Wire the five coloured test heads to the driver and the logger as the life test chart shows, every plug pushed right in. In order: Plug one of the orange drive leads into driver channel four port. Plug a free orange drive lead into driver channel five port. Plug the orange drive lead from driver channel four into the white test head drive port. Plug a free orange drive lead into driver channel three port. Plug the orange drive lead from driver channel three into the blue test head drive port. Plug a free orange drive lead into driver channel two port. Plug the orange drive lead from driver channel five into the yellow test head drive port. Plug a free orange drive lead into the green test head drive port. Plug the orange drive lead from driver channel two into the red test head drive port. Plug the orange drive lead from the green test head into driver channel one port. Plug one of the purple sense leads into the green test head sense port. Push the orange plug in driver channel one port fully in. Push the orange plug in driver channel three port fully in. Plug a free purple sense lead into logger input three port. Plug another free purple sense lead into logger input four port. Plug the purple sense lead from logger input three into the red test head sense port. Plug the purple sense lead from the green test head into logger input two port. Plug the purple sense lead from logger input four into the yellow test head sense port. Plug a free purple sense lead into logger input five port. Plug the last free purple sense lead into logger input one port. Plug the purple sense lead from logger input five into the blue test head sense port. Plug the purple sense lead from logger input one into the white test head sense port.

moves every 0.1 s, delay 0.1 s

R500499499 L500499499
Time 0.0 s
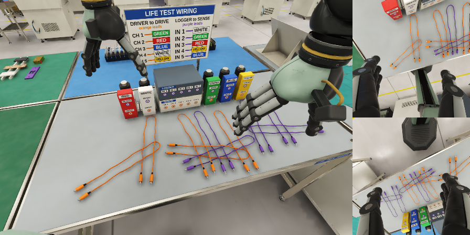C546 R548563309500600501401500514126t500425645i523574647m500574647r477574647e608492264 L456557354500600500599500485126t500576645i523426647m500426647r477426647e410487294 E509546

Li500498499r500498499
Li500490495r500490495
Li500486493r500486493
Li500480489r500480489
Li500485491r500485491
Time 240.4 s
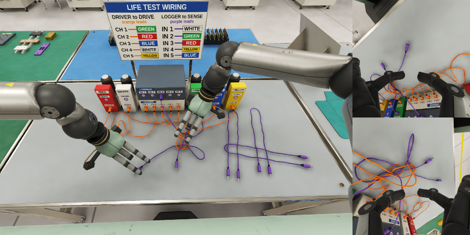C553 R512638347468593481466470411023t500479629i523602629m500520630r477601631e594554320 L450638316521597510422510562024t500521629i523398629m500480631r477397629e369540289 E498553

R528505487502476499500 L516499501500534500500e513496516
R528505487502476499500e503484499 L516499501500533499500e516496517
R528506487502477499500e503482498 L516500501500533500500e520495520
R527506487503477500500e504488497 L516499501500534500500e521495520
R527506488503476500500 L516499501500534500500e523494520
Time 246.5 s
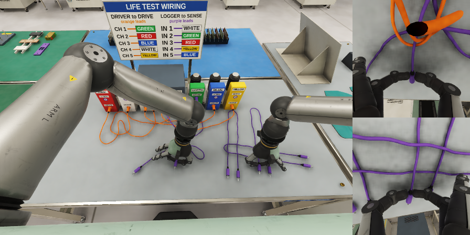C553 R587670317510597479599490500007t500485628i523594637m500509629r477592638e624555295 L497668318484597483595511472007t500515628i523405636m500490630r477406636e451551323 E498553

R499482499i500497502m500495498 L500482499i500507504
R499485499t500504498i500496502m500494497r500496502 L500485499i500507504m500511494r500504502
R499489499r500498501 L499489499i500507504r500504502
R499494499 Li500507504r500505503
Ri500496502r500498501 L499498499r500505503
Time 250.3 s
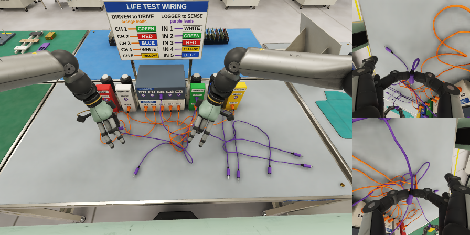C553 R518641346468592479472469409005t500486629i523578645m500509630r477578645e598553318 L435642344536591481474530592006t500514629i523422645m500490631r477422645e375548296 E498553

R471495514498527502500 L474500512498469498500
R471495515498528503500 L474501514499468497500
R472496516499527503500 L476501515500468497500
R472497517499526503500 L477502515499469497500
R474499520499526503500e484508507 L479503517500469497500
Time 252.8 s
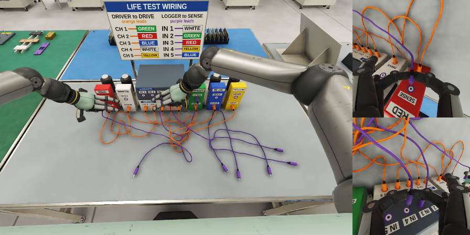C553 R489642379454588514413459473005t500486629i523577646m500509630r477577646e581564324 L410648377539586533409540503006t500514629i523422645m500490631r477422645e366559283 E498553

hold
hold
hold
R500499502499500500500 L502499502498500500500
R500499506 L502498506497500500500
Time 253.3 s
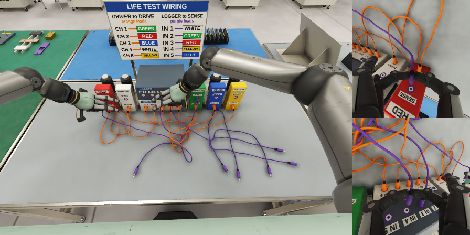C553 R489642379454588514413459473005t500486629i523577646m500509630r477577646e581564324 L410648377539586533409540503006t500514629i523422645m500490631r477422645e366559283 E498553

R499500508499500500500 L501498509497500500500
R500500508499500500500 L501498509497500500500
R500499507 L501498508
R500499506 L501498506
R501499505500500500500 L500498505
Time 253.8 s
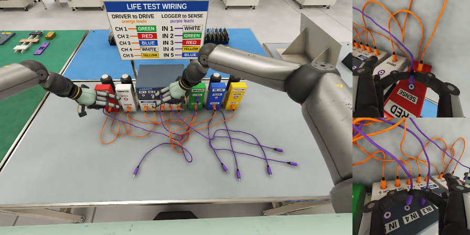C553 R488642383454588512413458474005t500486629i523577646m500509630r477577646e577564325 L410648381540587528409541501006t500514629i523422645m500490631r477422645e370559290 E498553

R501498504 L501498505
R501498504 L501498505
R501498506 L500498505
R501498508t500508496m500486490r500501499 L501498507502504502500
R501498510t500510495m500484488 L501498510504507503500
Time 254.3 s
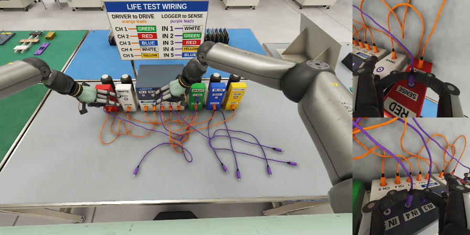C553 R488642386454588512413458473005t500486629i523577646m500509630r477577646e574563326 L410648384540587528409541501006t500514629i523422645m500490631r477422645e372559293 E498553

R501498511t500511494m500481486 L501497511504506502500
R502498512t500513492m500479484 L501496512503503501500
R501498512t500514491m500477482 L501496512
R501498511t500516490m500475480 L501497511
Rt500516489m500476482
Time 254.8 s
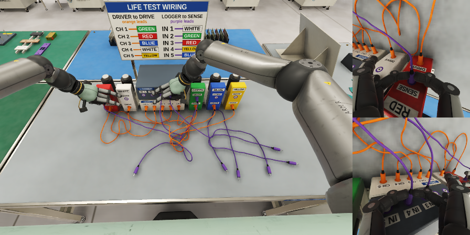C553 R488642390454588511413458473005t500486629i523577646m500509630r477577645e570563328 L409648388539588528408538510006t500514629i523422645m500490631r477422645e375559297 E498553

Lm500525481
R501498507 L502497506
R501498503 L502497502
R501498500 L502497500501501500500
R501498498 L502497498
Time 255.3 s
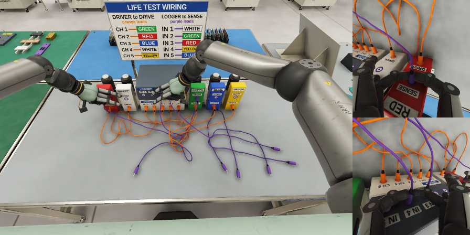C553 R488642389454588512413458473005t500486629i523577646m500509630r477578645e571563328 L409648388539588528408538510006t500514629i523422645m500490631r477422645e375559296 E498553

L503497498
hold
R501498499
hold
hold
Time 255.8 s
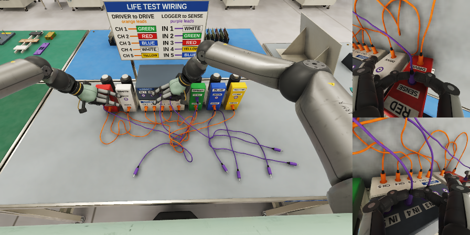C553 R488642388454588512413458474005t500486629i523577646m500509630r477578645e573563326 L410648386539587529408538510006t500514629i523422645m500490631r477422645e374558294 E498553

Rt500513492m500480486 Lt500486491m500521486
Rt500505497m500492495 L502498498t500495497m500509496
Rt500499500m500499500 Lt500501500m500501500
Rm500501500 Lm500499500
Rt500499500
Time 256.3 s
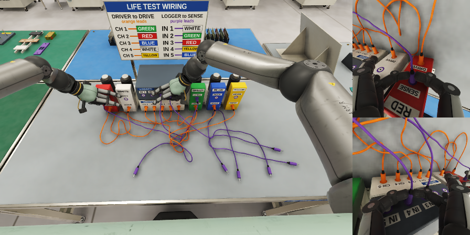C553 R488642388454588512413458473007t500485629i523577646m500509631r477578645e573563326 L410648386539587529408538511008t500516630i523422645m500490631r477422645e373558294 E498553

Rm500501500 Lt500500499m500499499
Rt500498500m500502500 Lt500502499m500497499
Rt500494500i500507496m500508500r500507497 Lt500506499i500493497m500492499r500493497
Rt500491500i500514492m500511500r500516491 Lt500509499i500486492m500490500r500487493
Ri500517490m500508500r500517491 Lt500505500i500483490m500494500r500486492
Rt500498500i500513491m500503500r500515490 Lt500501500i500484489r500487491
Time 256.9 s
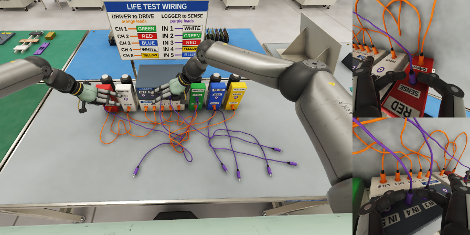C553 R488642388454588512413458474022t500478629i523586641m500518631r477587640e573563326 L410648386539587529408538511023t500522629i523413641m500481630r477413641e373558294 E498553

Rt500501500i500512492r500511492 Li500488491r500489492
R502498498t500502500i500509493r500507494 L501498498r500492494
R504495494 L499494494i500496496r500494496
R506490490t500501500 L498489488r500496497
R510485479r500503498 L499484476
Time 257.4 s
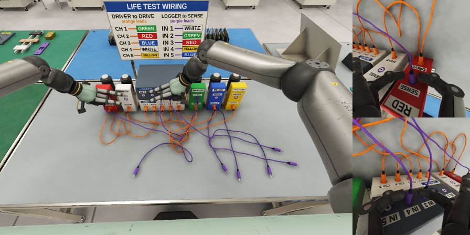C553 R489641386454588512413458473024t500478629i523601630m500520631r477599632e574563326 L409647384539587529408538511023t500521629i523399630m500480630r477399630e372558292 E498553

R513481468500499500500i500501499r500503498 L501481464500502500500i500499499
R515482459500493499500r500504496e529491492 L505482459500511501500r500498498e486487479
R516487453500486498500r500502498e527489491 L508487459499522502500e494487491
R520494457500479498500r500502498 L510492466499529502500
R525500465500474498500r500503497 L510497474499532502500
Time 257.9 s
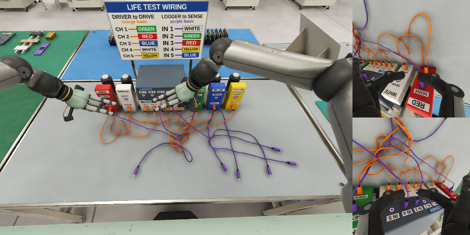C553 R496633367454589506417460461023t500478629i523602629m500520631r477600631e589559323 L411639366543588519412536531023t500521629i523398629m500480630r477399631e364553282 E498553

R528503473500471498500 L511498479500533503500
R530504476501471497500 L513499479500533503500
R531504478502471498500 L514498479500533503500
R532505478502470498500 L514498479501533502500
R533505480502470498500 L515500480501532502500
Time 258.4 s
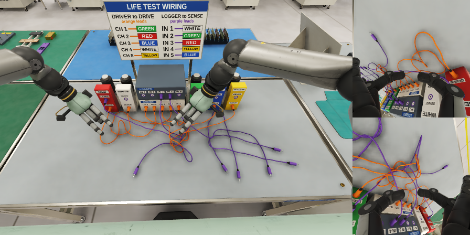C553 R512635352461591486448466422023t500478629i523602629m500520631r477600631e598555318 L417638353542591493446531578023t500521629i523398629m500480630r477399631e368548288 E498553

R532506482502471498500 L515501481502532502500e517488520
R533506483502471498500 L516501480502533502500
R534507483503471499500 L516501481502532502500
R533507483503471500500e504484498 L517502481502532502500
R533507483503472499500e502480498 L517502482503532501500
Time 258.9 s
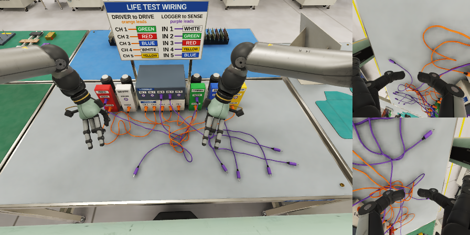C553 R530640343476593473497471404023t500478629i523602629m500520631r477600631e601550316 L425640342528593475501526596023t500521629i523398629m500480630r477399631e376543297 E498553

R534506484503471499500e502484498 L517503482503533501500
R533507484503471500500e503490497 L517503482503533501500
R533507485503471501500 L517502482502532500500
R534508484503471501500 L517503482502532499500
R534508485503471501500 L517504483503532499500
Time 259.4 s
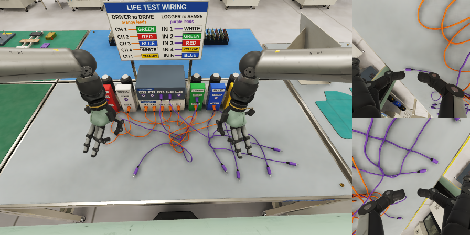C553 R549644334492595469549477416023t500478629i523602629m500520631r477600631e605542313 L434642332509594468558522579023t500521629i523398629m500480630r477399631e385539304 E498553

R533508485503471502500 L518504483503532499500
R533508485502471502500 L517505482502532499500
R533508485502472502500 L517506483502532498500e522495512
R533509485502471502500 L516507483502532498500e521495511
R532509485502471503500 L516508483502532498500e521498511
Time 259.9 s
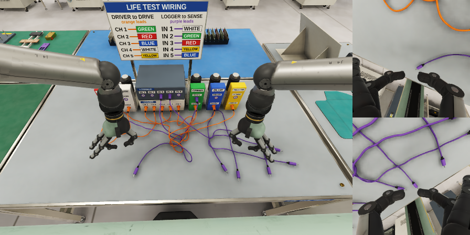C553 R568649327504596473587483454023t500478629i523602629m500520631r477600631e612541307 L443645324492596473594516531023t500521629i523398629m500480630r477399631e395536311 E498553

R532510485502471503500 L515510484501532497500e522501511
R534511484501472503500 L515512484501532497500
R537514483501474502500 L515516484501531497500
R538517483501479502500e522516474 L514520485501529498500
R533518485500487502500e521521474 L511524488500522498500
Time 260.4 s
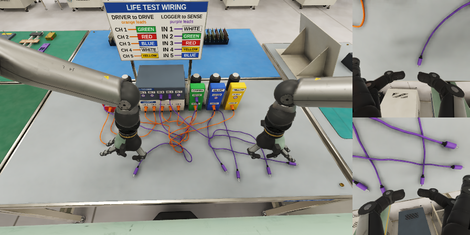C553 R588656319512597480599489503023t500478629i523602629m500520631r477600631e623542297 L451653316483597483595512471023t500521629i523398629m500480630r477399631e406536317 E498553

R527518488500494501500e515518480 L508528490500514499500
R516515492e507513490 L504523494501506499500
R505510496e502509498 L500515497e501517501
R501505498e499505501 L498507499
Re500502501
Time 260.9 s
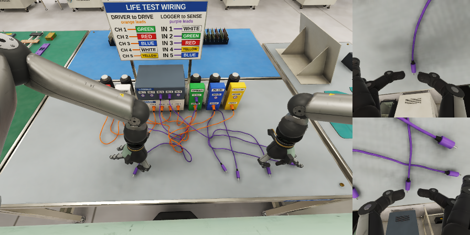C553 R598664315512597480599490512023t500478629i523602629m500520631r477600631e630550287 L454664312481597486588510455023t500521629i523398629m500480630r477399631e412545320 E498553

L500499499500500500500
hold
R499499499
hold
R497498499 L498500500
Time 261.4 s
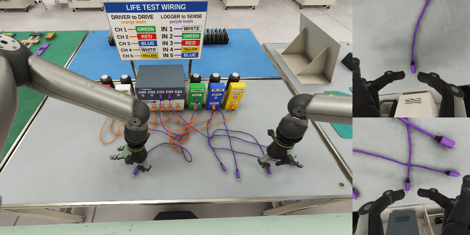C553 R598665315512597480599490511023t500478629i523602629m500520631r477600631e630551287 L455664312481597486588510455023t500521629i523398629m500480630r477399631e412546320 E498553

R496498500 L497500500
hold
hold
hold
R498505498500499499500 L499505498e497513499
R497511498 L498512496500499500500e493522499
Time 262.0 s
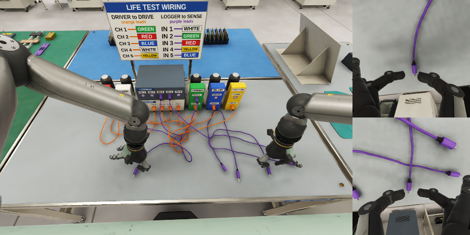C553 R597665315512597480599490511023t500478629i523602629m500520631r477600631e630550288 L454665313481597486588510455023t500521629i523398629m500480630r477399631e412546320 E498553

R497514499 L498516497
R498515500 L499516498
R500512499e498513502 L500512499
R500509498e500513499 L500509498
R500504498e499505501 L499504499
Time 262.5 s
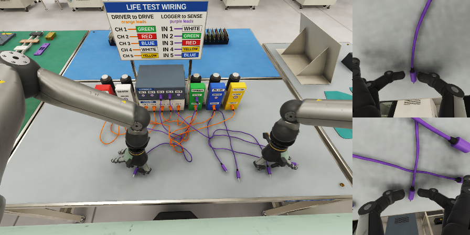C553 R597672315513597480599489512023t500478629i523602629m500520631r477600631e628555290 L454672312482597486589510455023t500521629i523398629m500480630r477399631e411555320 E498553

hold
hold
Rt500501501m500498500r500502498 Lt500499501m500501500r500498498
Rt500504501m500495500 Lt500496501m500505500
Rm500495500
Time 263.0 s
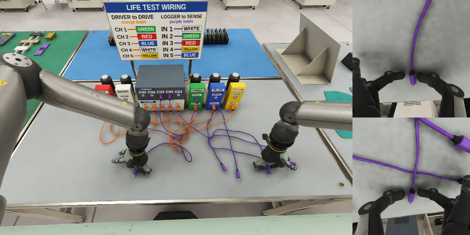C553 R597673315513597481599489512022t500479628i523602629m500519631r477600631e628556291 L454673312482597486589510455023t500521628i523398629m500480630r477399631e411555320 E498553

Rt500504500m500495500 Lt500496501m500505500r500498498
Rt500503500m500495500r500503497 L499501499m500505500
Rt500503500m500495500 Lt500497500m500505500
Rt500503500m500495500 Lm500505500
Rt500504500m500499500 Lt500497500m500501500
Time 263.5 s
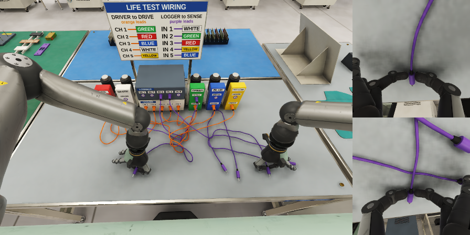C553 R597673315513597481599489512010t500484629i523602629m500512631r477599632e628556291 L454673312482597486589510455011t500516628i523398629m500488631r477400631e411555320 E498553

Rt500500499m500497498r500503497 Lt500500499i500501501m500504498r500498498
Rt500503497i500495504m500493495r500501499 Lt500497498i500503503m500508495r500501501
Rt500505496i500494505m500488493r500497502 Lt500495497i500505505m500512492r500505504
Rt500506496i500494505r500495504 Li500506505m500511494r500507505
Rt500506497i500494505m500491496r500495504 Lt500494498i500506505m500511495r500507505
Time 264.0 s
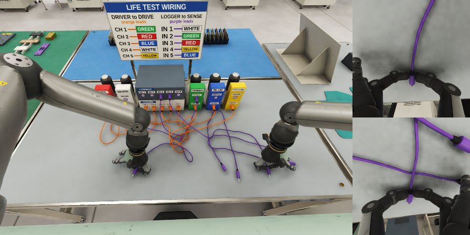C553 R597673315513597481599489512007t500485628i523599632m500510629r477597634e628556290 L454673312482597486589510455007t500515628i523400631m500490629r477402633e411555320 E498553

R499495499t500504498i500494505m500495498r500496502 L499496499i500506505m500509496r500507505
R499491499t500503499i500493505m500496499r500498502 L499492499i500507505m500510495r500507504
R499487499t500503498i500493504 L499488499t500496498m500506497r500507504
R499484500i500494504r500496503 L499485499t500498499i500505503m500504498r500506503
R499482499i500494503r500496502 L499482499i500505503r500506503
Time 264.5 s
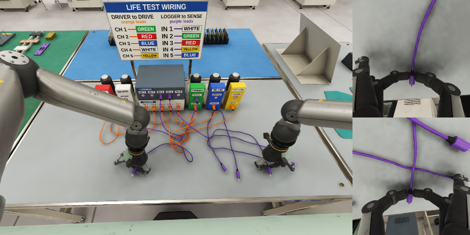C553 R597670315513597481599489512007t500485629i523590639m500510630r477590639e629555289 L454670312482597486589510455007t500515628i523410639m500490630r477413641e411553320 E498553

R499482499i500494503r500498501 L500482499i500504503r500505503
R499485499i500496502r500502499 L500485499i500504502r500504502
R499489499i500496502 L499490499i500501501
R500494500 L499494499i500498499r500501500
Li500499499
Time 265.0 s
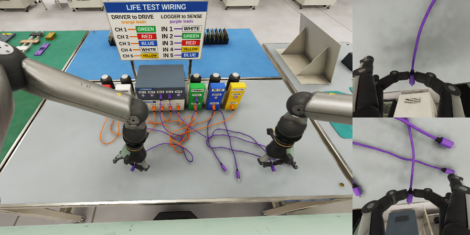C553 R596662315513597481599489512007t500485629i523582643m500510630r477586642e630552287 L454662312481597486589511455007t500515629i523415642m500490630r477420644e409548319 E498553

R499499499 Li500497498
hold
L499500499t500497498i500501500
Li500501500
R500499498
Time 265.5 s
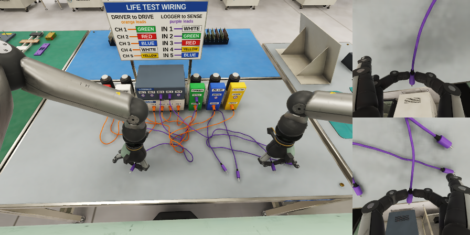C553 R596662315513597481599489512007t500485629i523580644m500510630r477588641e630552287 L454662312481597486589511455007t500515628i523413641m500490630r477420644e409548319 E498553

Li500503502
hold
hold
R498495503500501500500t500505497i500501499m500492496r500502498 L500494503500497500500t500495497i500501500m500507496r500499499
R496490506500504499500t500507496i500500499m500489494 L502488507501494500500t500493496m500511494r500499500
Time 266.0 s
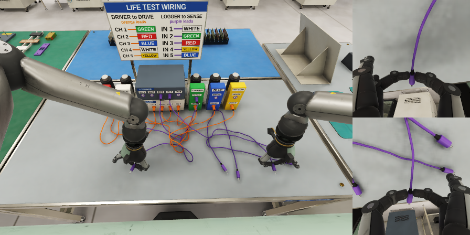C553 R597662315513597480599489512007t500485629i523580644m500510630r477588641e631552286 L454662312481597486589511456007t500515628i523416643m500490630r477420644e409548319 E498553

R493486511500510498500i500499500r500501499 L503484511501487501500r500501501
R492485514500516498500t500509496i500498501m500489494 L503484512501479502500t500492496i500503501m500512494
R491486516500522498500t500510495m500487493 L504486514501473502500i500505502r500503501
R491489515500526497500t500511494m500485491e490494514 L504487514500469502500t500490495m500514492
R491490515499528497500t500512492m500482488e488491516 L504488514500467503500t500489494m500516490
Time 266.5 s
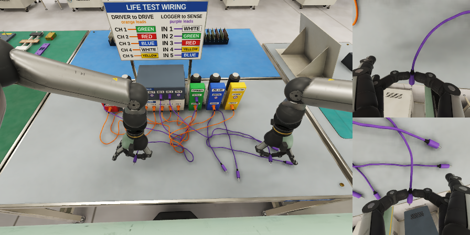C553 R593655322510597477598486483006t500486629i523579644m500509630r477585643e628550290 L456654319485597481599514491006t500514628i523420644m500491630r477422645e407545318 E498553

R491491515499529497500t500514491m500480486e487492515 L503490515500467503500t500487493i500502501m500519488e502493500
R491492515498529497500t500515490m500478484 L503490515500467503500t500486491m500521485e503490500
R491492516498530497500t500516489m500476482 L504490515499467503500t500485490m500523483e498496499
R490492517498530498500i500499501e491499511 L505491515499467502500t500484489m500524482
R490493516498529498500e489494512 L504491515499467502500t500483489m500525482
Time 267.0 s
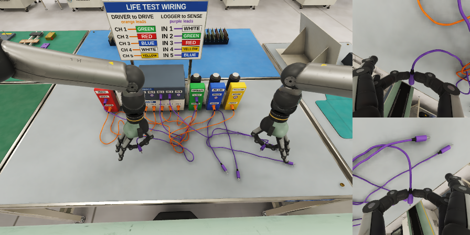C553 R588650331500596471573480434005t500486629i523578645m500509630r477585643e623546297 L459648327494596472584520551006t500514629i523422645m500490631r477422645e406541318 E498553

R490492517498529498500 L504491516498467502500
R491494516497530498500 L504492516497466502500e496503499
R491495516497529499500 L504492515498467502500e496498498
R491495516498529499500 L504492515498468501500e493501497
R491495515497529499500 L504492516497467501500e493506498
